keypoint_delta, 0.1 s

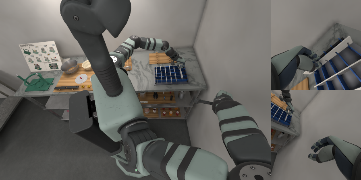R 317 560 293, 11 99 13, 63 -17 75, 14, tips 13 26 105, 20 53 106, 5 52 106, -9 34 55. L 284 784 768, 3 100 -2, -99 3 -10, 1, tips 12 -31 104, 20 -43 105, 5 -46 105, -8 -34 53. Base. Camera 862, -11 81 58, 99 13 0

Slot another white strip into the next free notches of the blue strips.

R500500500497501496503499503t499500500i500500500m500499500r500500499 L501502497503500508494500506t500498499i500502499m500501500r500500500 B500500500
